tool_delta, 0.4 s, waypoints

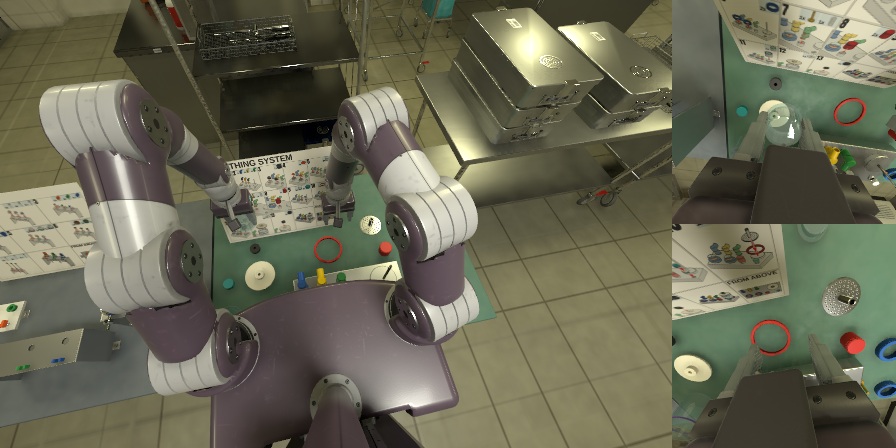R 6 746 414, 0 100 0, 98 0 19, 67. L -269 666 359, 0 100 0, 98 0 20, 45. Base. Camera 889, 0 89 47, 100 0 0

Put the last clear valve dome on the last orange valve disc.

R497500499500500500500 L496500498500500500490 B512500500
